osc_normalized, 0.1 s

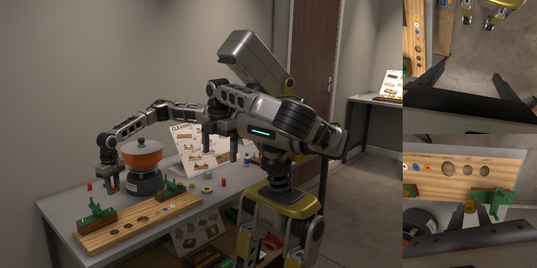R 453 -463 170, 0 0 -100, 97 26 0, 28. L 278 -38 392, 0 0 -100, 0 100 0, 110. Base. Camera 959 638 773, -64 -71 -31, -74 67 -3

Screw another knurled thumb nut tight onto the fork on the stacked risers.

[0.000, 0.000, 0.000, 0.000, 0.000, 0.000, 0.66, 0.000, 0.000, 0.000, 0.000, 0.000, 0.000, -1.00, 0.037, 0.000, 0.001]
